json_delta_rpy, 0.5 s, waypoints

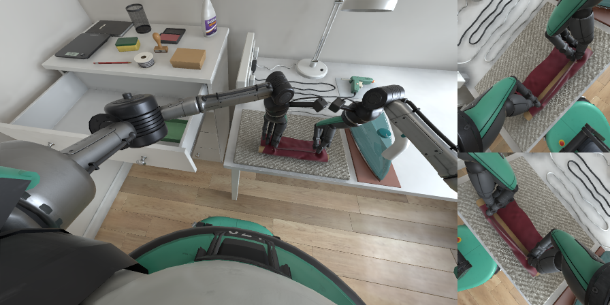R 450 -241 60, -53 1 -85, 80 35 -50, 0, tips 14 41 124, 20 49 125, 5 49 126, -13 47 122, -28 49 109. L 440 -90 66, -52 1 -85, -82 27 51, 0, tips 9 -57 120, 20 -47 125, 4 -67 125, -12 -53 122, -28 -54 109. Base. Camera 126 12 534, 48 10 -87, 17 -99 -2

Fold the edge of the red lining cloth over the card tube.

{"right": {"position": {"x": 0.0, "y": -0.2, "z": 0.4}, "rotation": {"roll": 0.0, "pitch": 3.6, "yaw": 0.4}, "thumb": {"thumb_x": 4.9, "thumb_y": 30.3, "thumb_z": -14.2}, "index": {"index_x": -1.2, "index_y": -17.9, "index_z": -7.9}, "middle": {"middle_x": -0.6, "middle_y": -8.2, "middle_z": -4.4}, "ring": {"ring_x": 0.0, "ring_y": 0.9, "ring_z": -0.7}, "little": {"little_x": 0.1, "little_y": 0.9, "little_z": 1.0}}, "left": {"position": {"x": 1.8, "y": 0.4, "z": 1.6}, "rotation": {"roll": -0.3, "pitch": 3.7, "yaw": 0.0}, "thumb": {"thumb_x": 9.7, "thumb_y": -19.2, "thumb_z": -10.5}, "index": {"index_x": -1.3, "index_y": 14.7, "index_z": -7.2}, "middle": {"middle_x": 0.5, "middle_y": 6.5, "middle_z": -2.5}, "ring": {"ring_x": 0.0, "ring_y": -0.6, "ring_z": 0.0}, "little": {"little_x": 0.0, "little_y": -0.7, "little_z": 0.0}}, "base": {"forward": -0.1, "left": 0.4, "turn_left": 0.0}}
